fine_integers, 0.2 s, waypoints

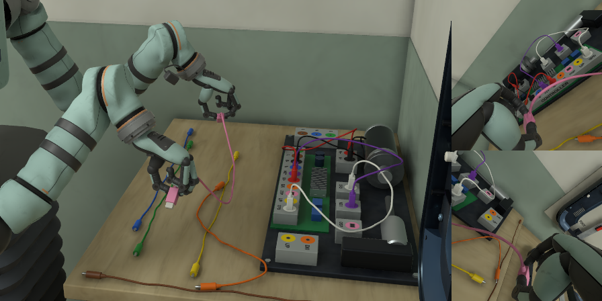R 459 -96 997, 7 -5 -100, 97 -23 8, 5, tips 14 24 92, 15 47 94, 5 37 53. L 474 264 997, 6 5 -100, -97 -24 -7, 5, tips 15 -26 90, 15 -50 92, 6 -37 54. Base. Camera 681 -1001 1484, -14 91 -40, 99 16 1
45905,-9624,99722,24049,18970,370,541,1359,2437,9198,1527,4739,9439,519,3737,5316,47445,26363,99744,-24156,18890,-333,489,1476,-2617,9036,1519,-5023,9207,575,-3709,5350,0,0,0

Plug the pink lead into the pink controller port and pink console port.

45901,-9636,99726,24039,18965,357,0,1707,4538,7892,2068,2538,7678,521,3745,5315,47442,26349,99753,-24154,18890,-330,0,1665,-4373,8085,1909,-3219,7962,572,-3711,5341,5,-11,-1
